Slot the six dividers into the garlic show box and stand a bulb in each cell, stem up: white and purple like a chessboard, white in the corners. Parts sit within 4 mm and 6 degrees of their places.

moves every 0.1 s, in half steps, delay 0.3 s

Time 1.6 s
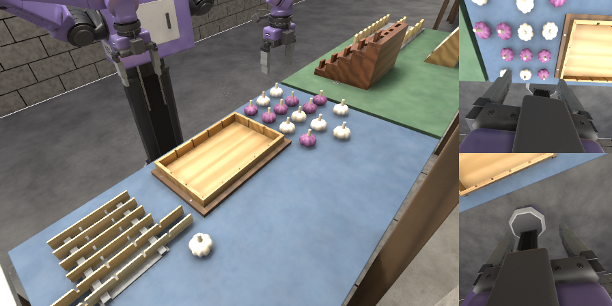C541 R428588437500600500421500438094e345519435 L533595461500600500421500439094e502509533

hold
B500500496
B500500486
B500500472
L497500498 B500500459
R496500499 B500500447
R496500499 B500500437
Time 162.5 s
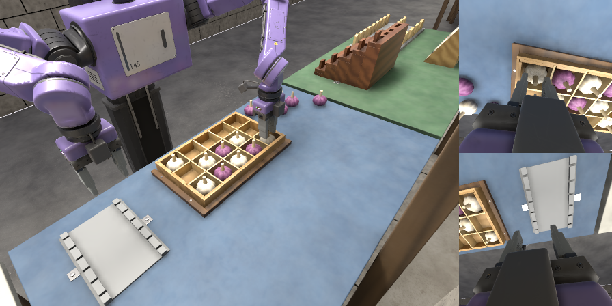C541 R428603347500600500431500428060e350528372 L522631420500600500431500428032e527538494

L575466578e521496591
L586482592e520506597
L590494597e515512597
L590498597e511518595
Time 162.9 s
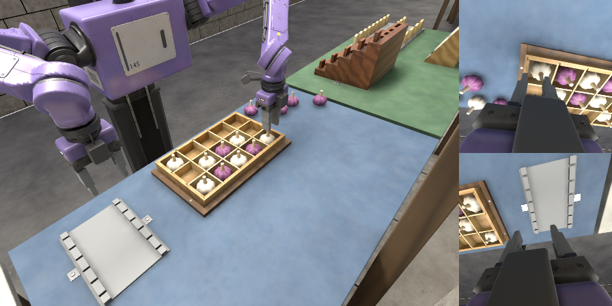C541 R428603346500600500431500428060e350528372 L526624424500600500431500428032e528535500

L590500597e506522591
L590500597e502526586
L590502597
L591502595
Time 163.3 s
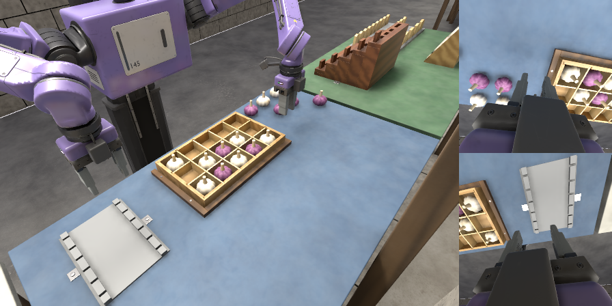C541 R428603347500600500431500428060e350527372 L541622440500600499431499428032e531537518

L591500598
L590500597e492530561
L586502592e492530552
L582506585e493528539
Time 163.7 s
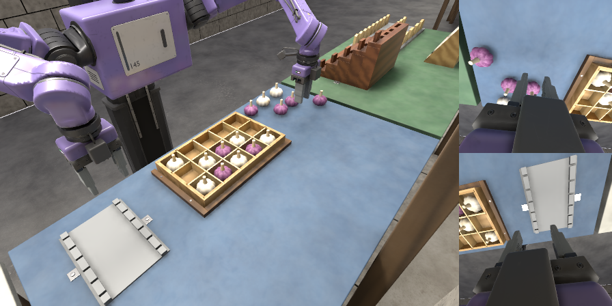C541 R428603347500600500431500428060e350527372 L557622457500600500431499428032e531541533

L569508572
L555512558
L536516538
L521516522
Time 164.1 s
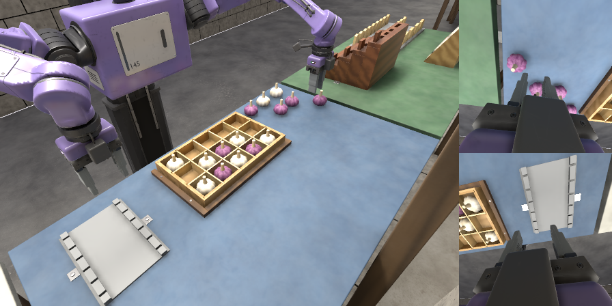C541 R428603347500600500431500428060e350527372 L573622474500600500431499428032e529546542

L508512509
hold
hold
hold
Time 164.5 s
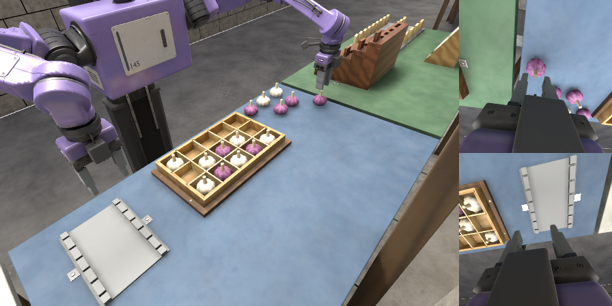C541 R428603347500600500431500428060e350527372 L580625482500600500431500428032e529549544

L497508497
L497516494
L497526494
L497530494
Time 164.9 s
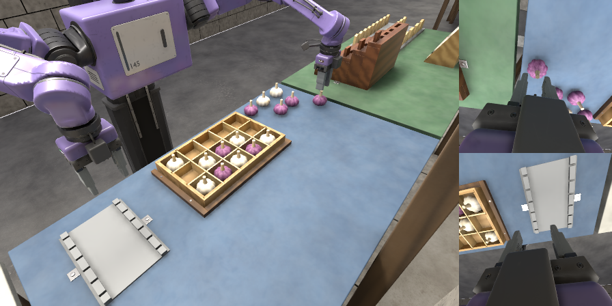C541 R428603347500600500431500428060e350527372 L581626482500600500431500428032e529549544

L497528497
L499520499
L500510500
hold
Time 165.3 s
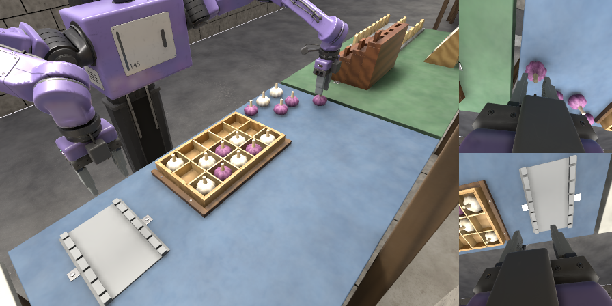C541 R428603347500600500431500428060e350527372 L580630481500600500431500428032e530549543

hold
hold
L500500500500500500475
hold
hold
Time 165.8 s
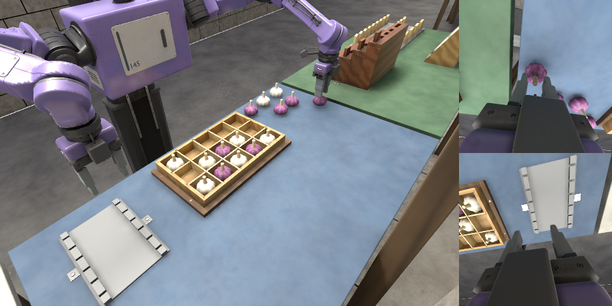C541 R428603347500600500431500428060e350527372 L580632481500600500431500428032e530550542

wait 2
L500500500500500500497
L500492500
L500478500
L492452494
L478426485
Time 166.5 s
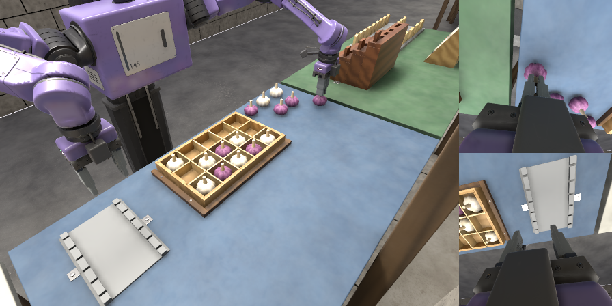C541 R428603347500600500431500428060e350527372 L580632481500600500431500428008e530550542

L453420468e490482515
L428436450
L407462434
L397484427
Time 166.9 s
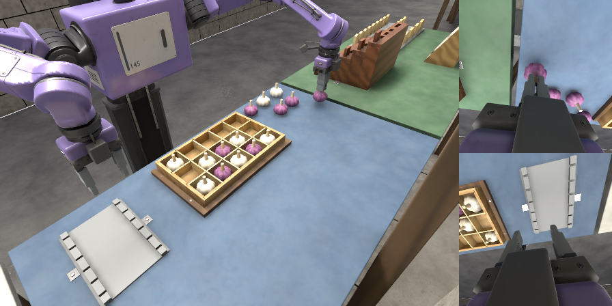C541 R428603347500600500431500428060e350527372 L579626480500600500431500428008e529548544

L393496425e505476470
L393500425e506476463
L391500424e507474455
L391500424
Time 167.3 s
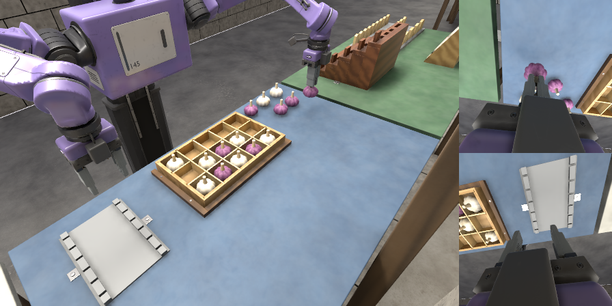C541 R428603347500600500431500428060e350527372 L564617470500600500431500428008e528544543

L391500424
L391500424
L391500424e498468422
L390500425e495472416
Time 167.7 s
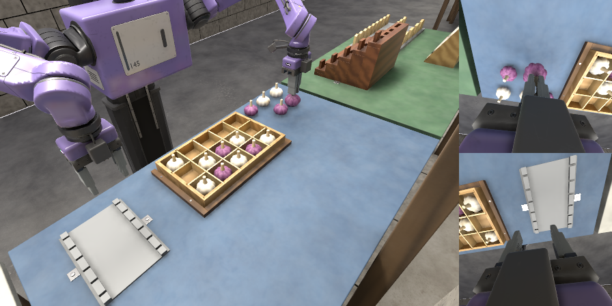C541 R428603347500600500431500428060e350527372 L546617456500600500431501428008e529539535

L396506428e493478418
L407510434e489480416
L423522446e490492426
L443534461
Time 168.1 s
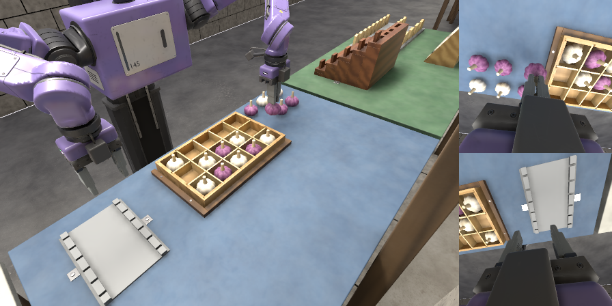C541 R428603347500600500431500428060e350527372 L526617443500600501431501428008e529533522

L465548475
L483556488
L496554496
L499542499
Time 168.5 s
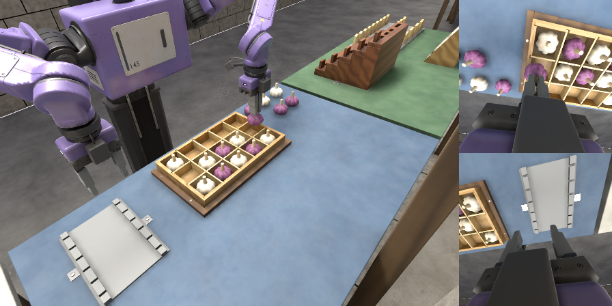C541 R428603346500600500431500428060e350527372 L512620433500600501431501428008e527530508

L500526500
hold
L500504500500500500524
L500502500
